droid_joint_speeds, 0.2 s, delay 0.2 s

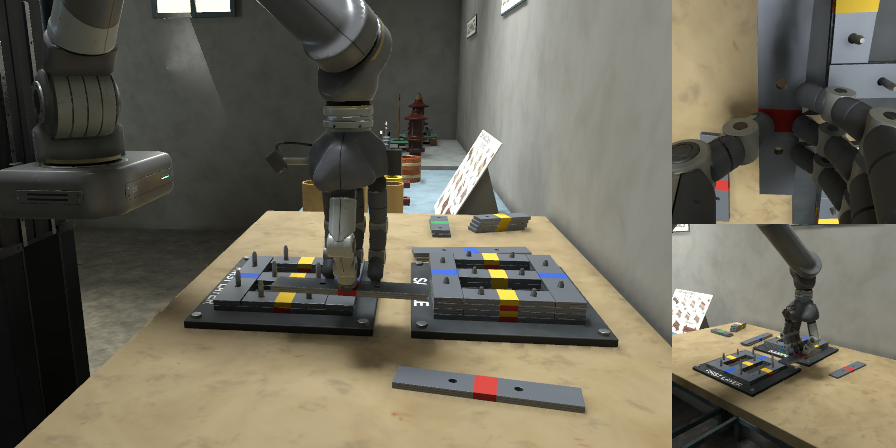R joints 45 33 23 101 -31 57 -116, 556 -254 99, 1 0 -100, 7 100 0, 15, tips 0 -21 176, 30 18 178, 0 18 179, -30 18 179. Torso joints 772. Base. Camera 633 -977 334, -13 96 -24, 99 13 -1

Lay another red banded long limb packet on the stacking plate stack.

[0.13, -0.39, 0.13, 0.65, 0.21, -0.32, -0.01, 1.00, 0.000, 0.000, 0.000, 0.000, 0.000, 0.000, 0.000, 0.000, 0.000, 0.000, 0.000, 0.000, 0.000, 0.000, 0.000, 0.00]
